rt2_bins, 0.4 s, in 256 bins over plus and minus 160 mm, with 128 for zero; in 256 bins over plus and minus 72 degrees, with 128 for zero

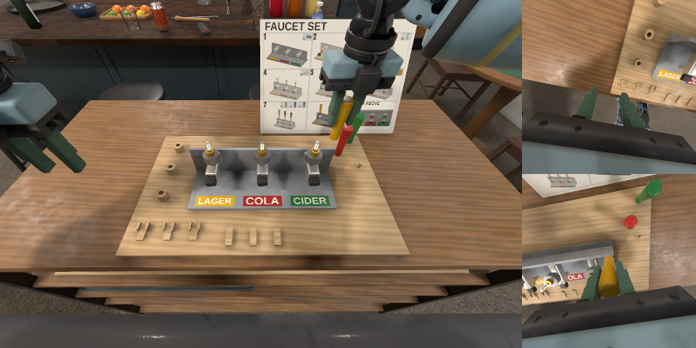R 536 -161 180, 0 0 -100, 7 -100 0, 25. L 404 316 191, 0 0 -100, 0 -100 0, 40. Base. Head 0 51. Camera 185 0 436, 63 0 -78, 0 -100 0

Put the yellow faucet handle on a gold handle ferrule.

0 118 188 147 128 128 152 255 128 128 128 128 128 128 163 128 128 128 128 128
